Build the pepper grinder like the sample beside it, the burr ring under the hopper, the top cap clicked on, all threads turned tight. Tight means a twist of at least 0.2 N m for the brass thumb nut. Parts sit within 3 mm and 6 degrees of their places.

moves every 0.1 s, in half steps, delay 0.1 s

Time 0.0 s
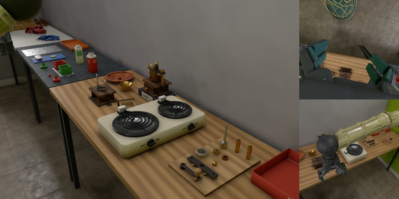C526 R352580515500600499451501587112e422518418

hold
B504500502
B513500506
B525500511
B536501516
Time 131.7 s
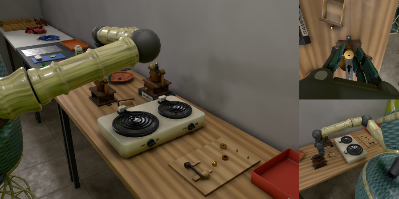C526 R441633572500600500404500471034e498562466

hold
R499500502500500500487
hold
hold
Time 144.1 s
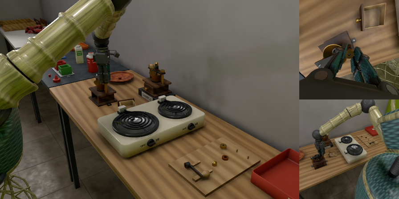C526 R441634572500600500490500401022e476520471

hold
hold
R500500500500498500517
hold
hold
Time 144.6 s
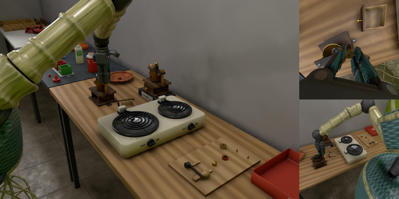C526 R442634572500600500491500400039e476520471

hold
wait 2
R510478490500494500500
R525458479500488500500
R552450460500476500500
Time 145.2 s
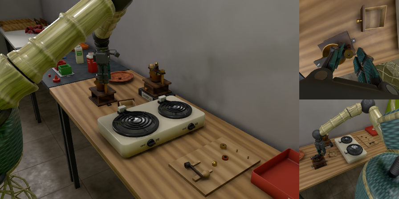C526 R443631571500600500494500400039e478519467

R574456442500464500500
R591468430500456500500
R598478422498454499500
R600486422498452499500
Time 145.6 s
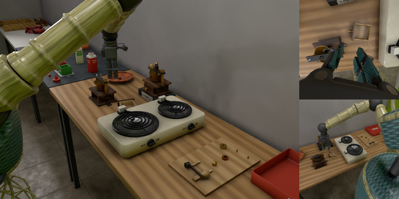C526 R462622555500600500525500403039e490519447

R601492422498452499500
R601496422498452499500
R601500422498452499500
R599502421498452499500
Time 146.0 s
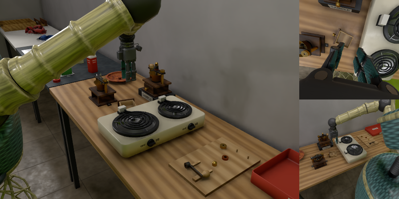C526 R481621541500600500555500416039e500526426

R601504422498452499500
R601506422498452499500
R599510424498452499500
R598512422498452499500
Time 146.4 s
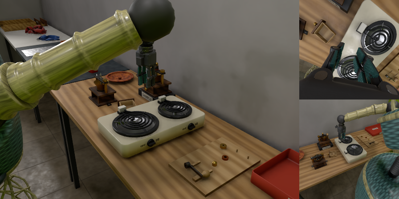C526 R506622522500600500583500445039e506533406

R598514422498450499500
R598516422500452500500e515546422
R599520424501452498500e511546426
R599522424500452497500e507540435
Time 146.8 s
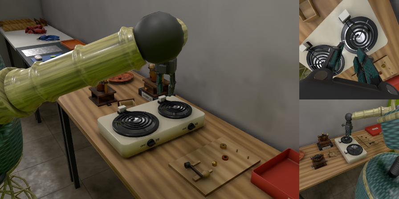C526 R524625507499600501596501473039e509543388

R598524425498452499500e505538444
R595526426498452499500e504538449
R594532424498452499500e503538453
R594538424500454497500e503540459
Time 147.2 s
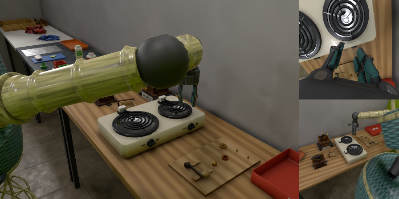C526 R546631491499600500600501509039e510552377

R593542429500454497500
R591550430500456497500
R585556435498458499500
R569566445498466499500
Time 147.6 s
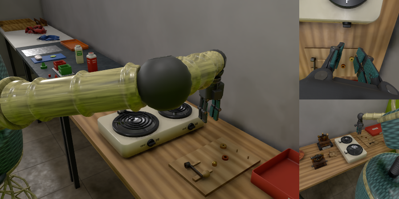C526 R568643473499600500589501545039e511560371

R553568458500474497500
R533560476500482497500
R515544489
R504522498
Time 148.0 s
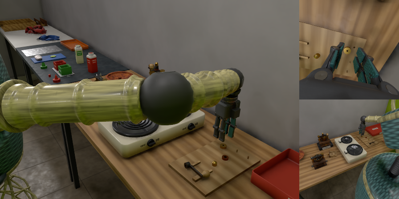C526 R576656467500600500582500557039e512566370

hold
R499498502500498500500
hold
hold
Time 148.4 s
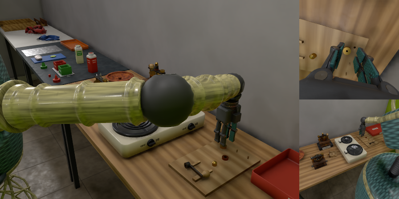C526 R577657467500600500582500558039e512566371

hold
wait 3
R497498503
hold
hold
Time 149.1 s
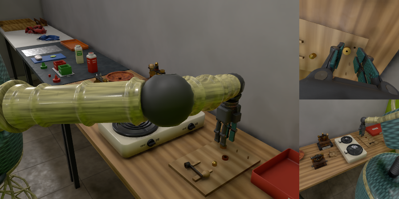C526 R576657467500600500582500558039e512566371

hold
R495514496501502498500
R492528491
R494530492
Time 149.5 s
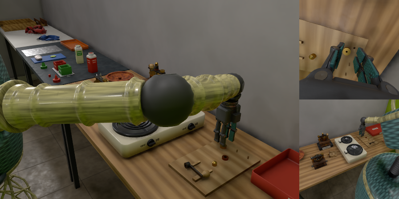C526 R576660466500600501582499557039e512567370

R497522497
R497512500
hold
hold
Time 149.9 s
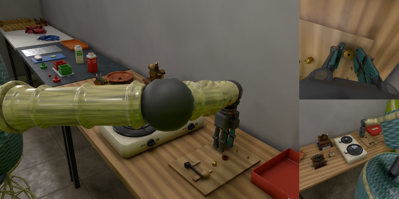C526 R575663466500600501582499557039e512568370

hold
hold
R499498502498500499461
hold
hold
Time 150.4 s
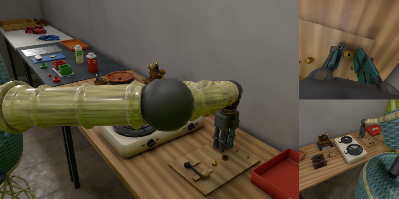C526 R575663466501600500582499557024e512568370

hold
hold
hold
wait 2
R497472503
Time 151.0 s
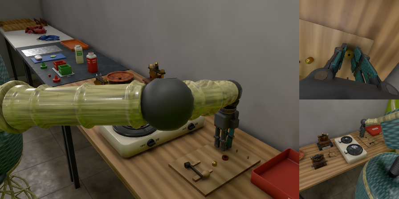C526 R575663466501600500582499557024e512568370

R492444506
R474420522500498500500
R451412540499494502500
R433418559499492502500
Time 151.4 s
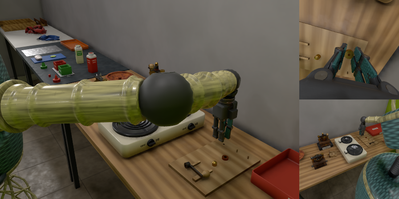C526 R570648470501600500581499559024e511562369

R420430572500490500500e499472520
R412442575500488500500
R409450578500488503500
R407456581500488503500
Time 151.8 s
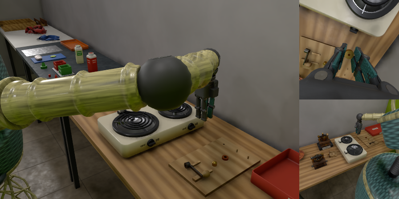C526 R552635485501600500576499565024e511555375

R406462583500488500500
R403466583500488500500
R403468583502488501500
R404472584502488501500
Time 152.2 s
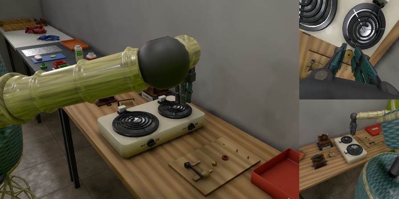C526 R532628503501600500570499572024e511548386

R404474584500488500500
R402476585500488500500e497478576
R402476585502488501500
R403480583500488503500
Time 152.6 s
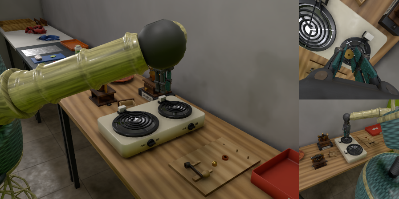C526 R511622521501600500563499578024e510542403

R403482583500488503500
R402484585500488500500
R402486585500488500500
R402488585500488500500
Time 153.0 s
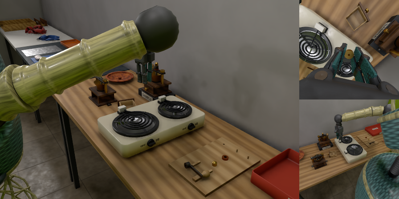C526 R490619539501600500556500583024e506537423

R402488585502488501500
R402490585502486501500
R403494583503486500500
R402496585501488498500
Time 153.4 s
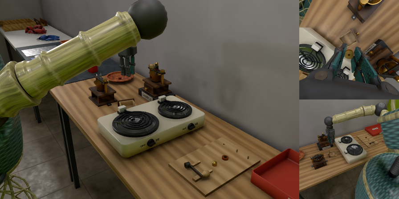C526 R466617559501600500546500589024e499535444

R402498585500488500500
R400500583502488501500
R403506583502488501500
R404512582503488500500
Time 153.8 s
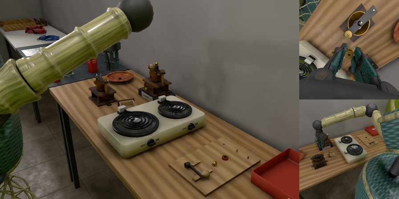C526 R445618578500600500538500592024e489535465

R404518582503488500500
R415526575501490498500
R428534562500490500500
R453538541
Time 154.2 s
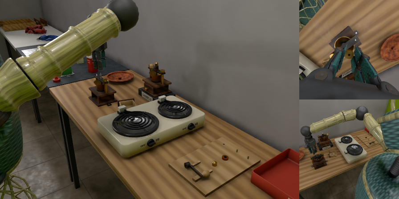C526 R429623591501600499532500595024e477539484

R477536522
R492522506503498500500
R497508500
hold
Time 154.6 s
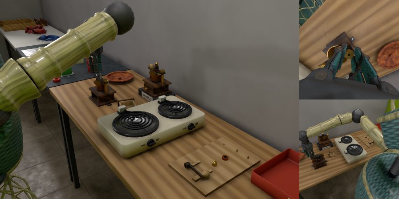C526 R426628594501600501530499595024e475542488

hold
hold
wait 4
R501500498
hold
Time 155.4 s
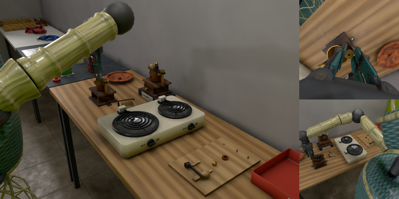C526 R426628594501600501530499595024e475542488

hold
R500500500
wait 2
R500502500
R499504502
R497506500
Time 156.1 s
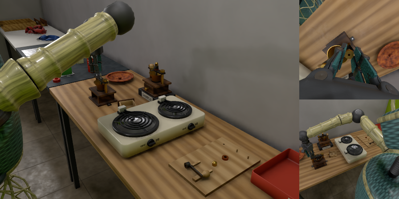C526 R426629594501600501530499595024e475543488

R497506500
R500506500
R500508500
R500510500
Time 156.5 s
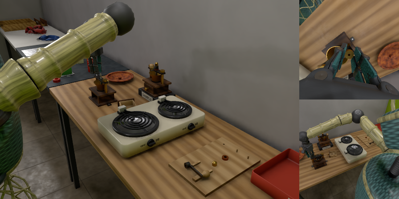C526 R426630594501600501530499595024e475543488

R500510500
R500510500
R500510500
R500506500
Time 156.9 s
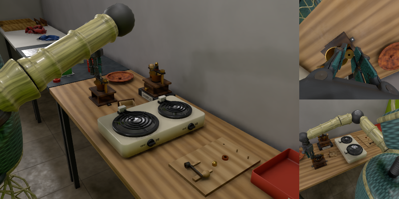C526 R426632594501600501530499595024e475544489

R500500500
hold
hold
hold
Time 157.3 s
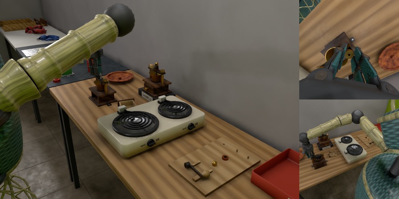C526 R426632594501600501530499595024e475544489

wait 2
R500500500499546502507
R500500500500590503500
R500500500502608501500
R500498500500608500500
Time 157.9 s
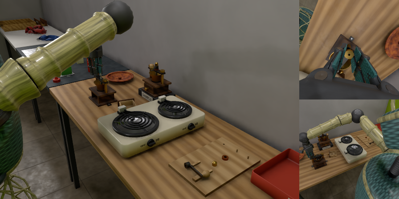C526 R426632594500600501574499567024e473540489

R498498499499608502500e471458504
R498498499500608500500
R497498497500608500500
R497498497502608501500
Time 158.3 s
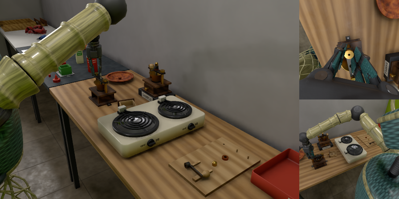C526 R426632594501600500600499493024e467532490

R496498499500608503500
R496498499499608502500e455454507
R496498499499608502500
R493496499500608500500
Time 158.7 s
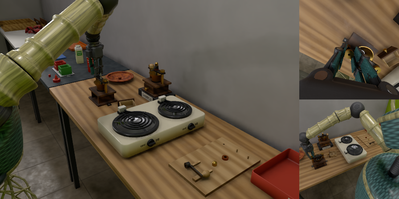C526 R427633594500600500564500423025e459523491

R493496499502608501500
R492496501502608501500e441456509
R493496502500608503500
R493496502500608503500
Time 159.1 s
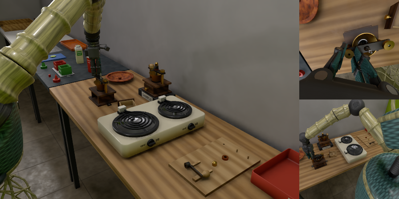C526 R426633594501600500488500401024e447514492

R495496503502608501500e431462511
R495496503502600501500
R495496503500564500500
hold
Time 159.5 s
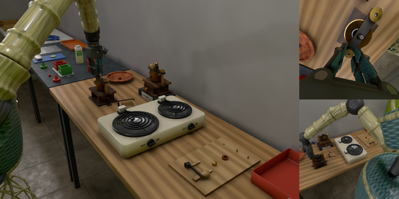C526 R426633594501600500428500430024e436508494

hold
R495496503503500500500
hold
R495496503502498501500
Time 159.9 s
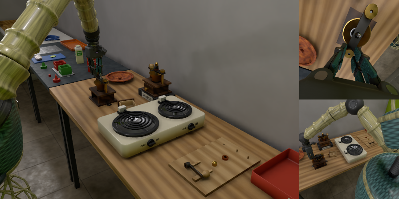C526 R426633594501600500427501432024e434508495

hold
hold
R500500500500500500500
hold
